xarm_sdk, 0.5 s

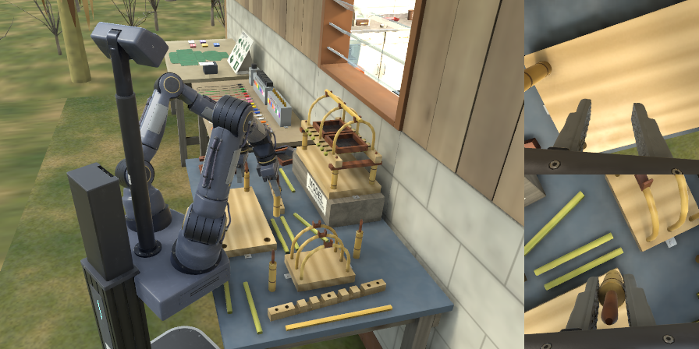R 421 -154 265, 20 -25 -95, -77 -63 0, 24. L 493 130 172, 1 0 -100, -79 -61 0, 41. Base. Camera -550 -1073 1093, 60 62 -50, 72 -69 1
right.set_servo_cartesian([420.9, -154.0, 264.9, 179.8, -18.4, -50.6])
right.set_gripper_position(182)
left.set_servo_cartesian([492.5, 130.1, 171.6, -179.7, -0.3, -52.4])
left.set_gripper_position(313)
base.move(0.0, 0.0, 0.0)

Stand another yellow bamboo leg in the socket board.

right.set_servo_cartesian([405.2, -121.7, 163.7, 180.1, -18.2, -52.2])
right.set_gripper_position(0)
left.set_servo_cartesian([492.9, 130.6, 171.3, -179.7, -0.3, -52.4])
base.move(0.1, -0.1, 0.0)
